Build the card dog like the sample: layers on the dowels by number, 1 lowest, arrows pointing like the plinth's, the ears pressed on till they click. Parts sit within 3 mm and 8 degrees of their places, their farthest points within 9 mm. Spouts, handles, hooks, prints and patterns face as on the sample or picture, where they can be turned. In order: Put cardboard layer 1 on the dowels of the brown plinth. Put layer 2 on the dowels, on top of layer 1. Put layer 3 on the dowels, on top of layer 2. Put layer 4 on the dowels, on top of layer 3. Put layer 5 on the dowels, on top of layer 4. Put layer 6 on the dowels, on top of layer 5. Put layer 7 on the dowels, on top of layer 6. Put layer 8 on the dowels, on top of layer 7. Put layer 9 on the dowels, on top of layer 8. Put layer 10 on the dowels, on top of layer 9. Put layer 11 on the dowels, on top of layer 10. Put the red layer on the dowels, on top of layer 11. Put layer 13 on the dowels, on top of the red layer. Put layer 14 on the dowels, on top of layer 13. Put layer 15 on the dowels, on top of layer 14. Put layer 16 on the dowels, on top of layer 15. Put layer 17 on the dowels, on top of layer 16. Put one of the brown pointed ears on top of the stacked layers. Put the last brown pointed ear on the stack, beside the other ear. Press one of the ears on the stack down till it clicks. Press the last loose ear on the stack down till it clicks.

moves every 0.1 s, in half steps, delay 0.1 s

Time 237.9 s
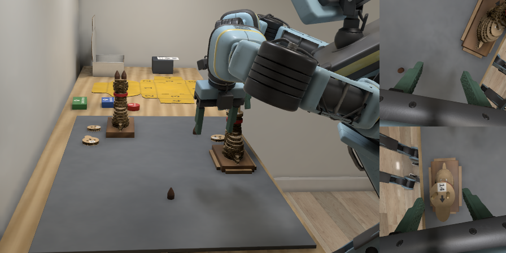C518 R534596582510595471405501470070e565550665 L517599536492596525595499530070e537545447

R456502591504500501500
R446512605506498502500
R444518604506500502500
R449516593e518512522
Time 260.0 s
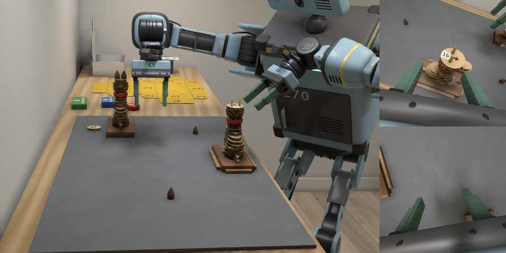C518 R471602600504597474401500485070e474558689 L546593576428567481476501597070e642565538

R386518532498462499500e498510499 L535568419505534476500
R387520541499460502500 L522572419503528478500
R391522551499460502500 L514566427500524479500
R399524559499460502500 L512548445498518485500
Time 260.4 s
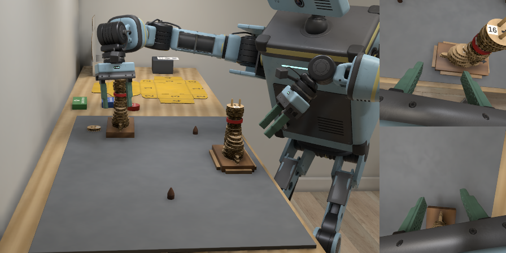C518 R446606608512596476410501457062e474561690 L553608559439579500499500600070e659569535

R408526570499458502500 L512530466
R424528586501456502500 L507514483499502498500
R441534599501454502500
R461540601501458502500 L500500500
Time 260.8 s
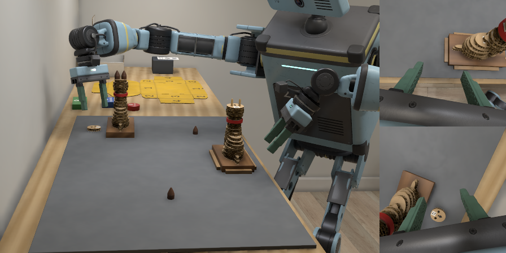C518 R428612624519596481428501431062e473564687 L555613552443582503506500600070e662572535

R481542592501464502500
R495542559502476501500
R499536523
R501522502500498500500
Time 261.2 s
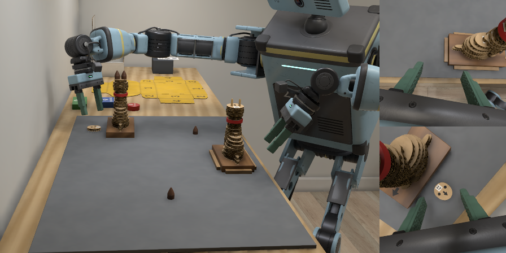C518 R425621641522596486445501417062e473568695 L556613553443582503505500600070e662572535

hold
hold
R500500500
R500504500
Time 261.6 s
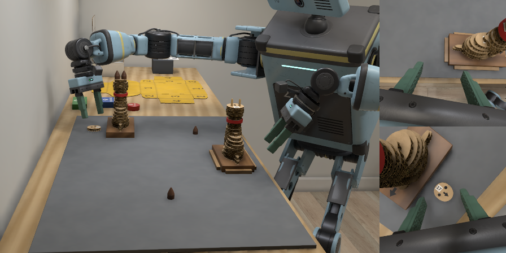C518 R425622641522596486445500417062e473569695 L556613553443582503505500600070e662572535

R502518499502498501500
R502530499500496500500
R503538497500496500500
R505538497
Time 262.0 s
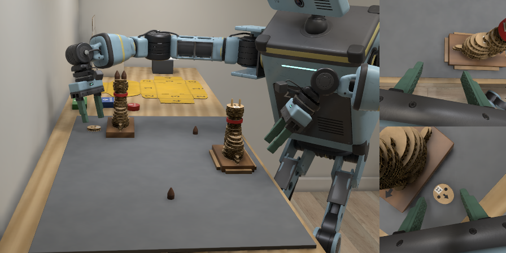C518 R425627640522597486446501416062e473570695 L556613552443582503505500600070e662572535

R505530497500498500500e499502498
R502520499
R501510498
hold
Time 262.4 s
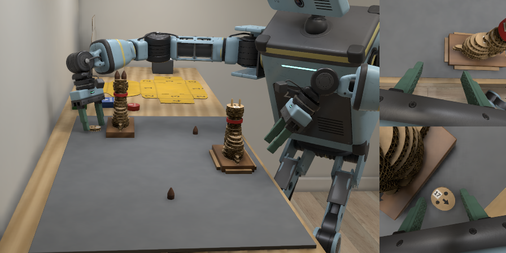C518 R426633640522597487447501415062e473571695 L556613552443582503505500600070e662572535

hold
R500500500500500500469
hold
hold
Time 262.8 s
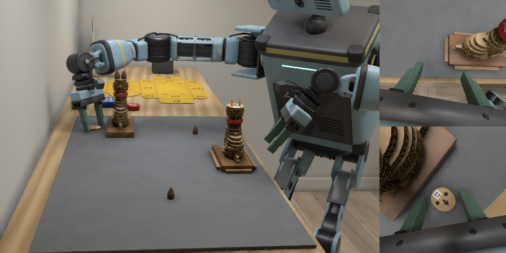C518 R426633640522597487447501415051e473572695 L555613552443582503505500600070e662572535

hold
hold
hold
R500484500
R499466496500502500500
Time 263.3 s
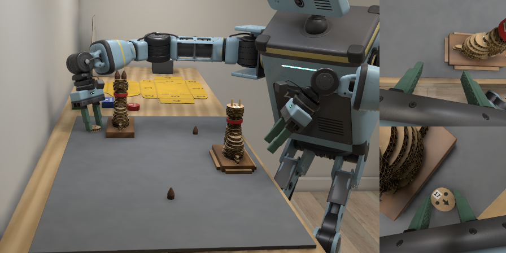C518 R426633640523597487447501415040e473572695 L555613552443582503505500600070e662572535

R500446473500510500500
R503434447498522499500
R511428416499534498500
R520432398499544498500
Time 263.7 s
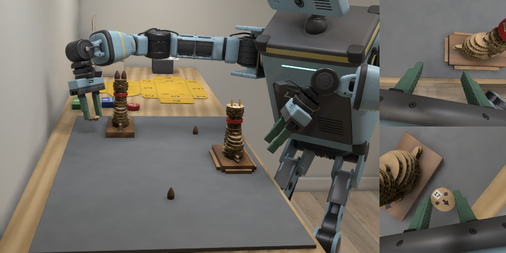C518 R426621632521596484438500422040e473568692 L555613552443582503505500600070e662572535

R542438396499546498500
R562444406498546499500
R578448421498546499500
R593452434498544499500e501474511
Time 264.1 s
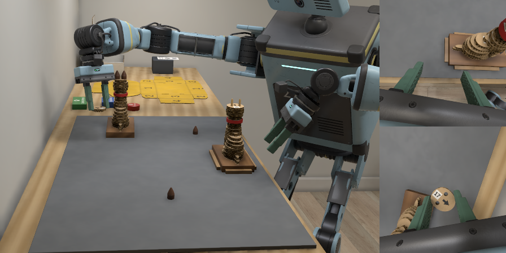C518 R437607610515596477415501447040e474563684 L555613552443582503505500600070e662572535

R601456443498542499500e503470511
R607462449501540498500
R614464455501538498500
R615464459501536498500
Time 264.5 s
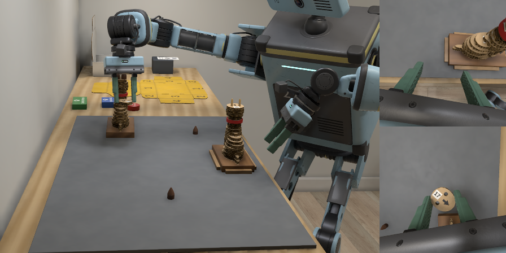C518 R459598598507596473403500475040e474558686 L556613552443582503505500600070e662572535

R617466464501536498500
R619470465501536498500e510466467
R621472467501536498500e513462456
R622472470502536499500e518458447
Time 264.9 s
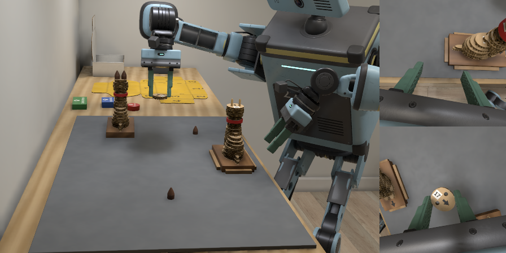C518 R484591590500596473400500502040e476552682 L555613552443582503505500600070e662572535

R623474472502536499500e525454439
R625478475502534499500e531454432
R624480477501534498500e538454428
R620482477501534498500e545454426
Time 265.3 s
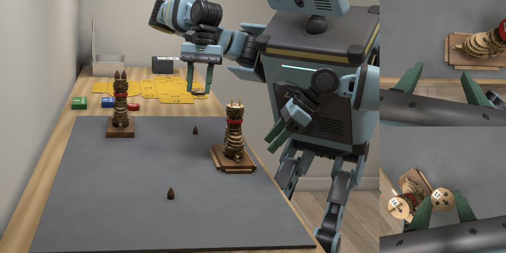C518 R511586584493597475404500528040e481542669 L555613552443582503505500600070e662572535

R602486481500528500500e545462434
R579494486500522500500e539472447
R550506492501514498500e525486466
R526514495501508498500
